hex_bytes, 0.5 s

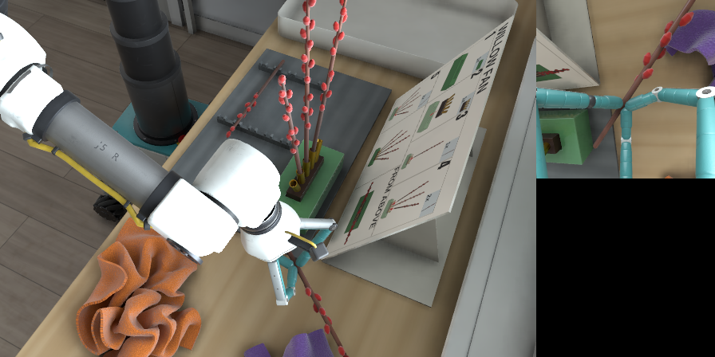R 31 747 348, 26 96 5, -87 26 -42, 3, tips 0 -11 166, 4 4 167, -5 4 166. Camera 788, -2 81 58, 100 2 0

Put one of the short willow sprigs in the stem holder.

91682D6B796CAB16FBFFF800800800800800800800800800
